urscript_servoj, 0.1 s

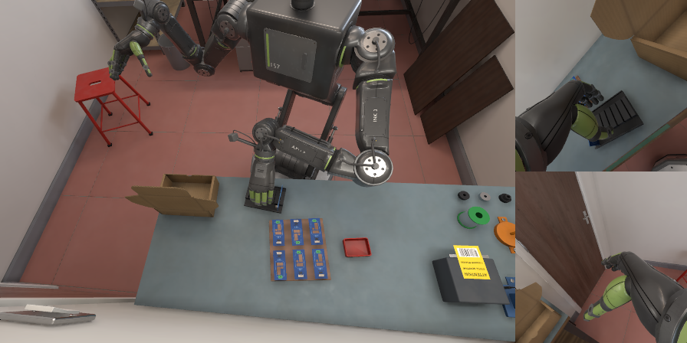R joints -4 38 66 137 61 -95 62, 338 -463 282, 68 40 -61, 56 -82 9, 96, tips 15 -12 123, 21 106 124, 4 106 125, -13 107 122, -28 104 102. L joints 67 25 -85 117 33 -105 97, 435 62 58, -1 4 -100, -97 -25 0, 58, tips 15 -10 125, 21 -83 125, 4 -83 125, -13 -83 121, -28 -86 109. Torso joints 372. Base. Camera 691 263 813, -37 -29 -88, -48 87 -8
servoj([-0.0699, 0.6552, 1.1472, 2.3909, 1.0564, -1.6615, 1.0853]) # right
rq_move(0) # right
set_thumb([0.015, -0.012, 0.123]) # right
set_index([0.021, 0.106, 0.124]) # right
set_middle([0.004, 0.106, 0.125]) # right
set_ring([-0.013, 0.107, 0.122]) # right
set_little([-0.028, 0.104, 0.102]) # right
servoj([1.1695, 0.4378, -1.4814, 2.0387, 0.5765, -1.8240, 1.6954]) # left
rq_move(102) # left
set_thumb([0.015, -0.010, 0.125]) # left
set_index([0.021, -0.083, 0.125]) # left
set_middle([0.004, -0.083, 0.125]) # left
set_ring([-0.013, -0.083, 0.121]) # left
set_little([-0.028, -0.086, 0.109]) # left
set_torso([0.372])
set_base([0.000, 0.000, 0.0000])

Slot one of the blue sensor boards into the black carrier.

servoj([1.1889, 0.4396, -1.4558, 2.0562, 0.6051, -1.8465, 1.6799]) # left
set_thumb([0.015, -0.011, 0.125]) # left
set_index([0.021, -0.082, 0.125]) # left
set_middle([0.004, -0.084, 0.125]) # left
set_ring([-0.013, -0.084, 0.121]) # left
